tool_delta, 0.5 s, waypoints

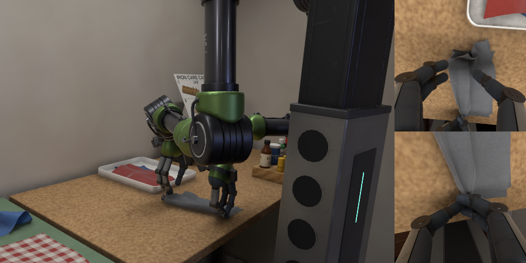R 97 396 924, 11 98 15, 58 -19 79, 0, tips 0 -3 141, 12 3 143, -12 6 145. L -56 362 1027, -1 100 -3, 60 3 80, 38, tips 0 28 146, 12 -27 147, -12 -27 147. Base. Camera 1226, 1 19 98, 100 -6 0

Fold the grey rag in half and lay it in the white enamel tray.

R500500500500500500501t500511494i500493497m500487494 L498499500498501489501t500500500i500500500m500500500 B500500500
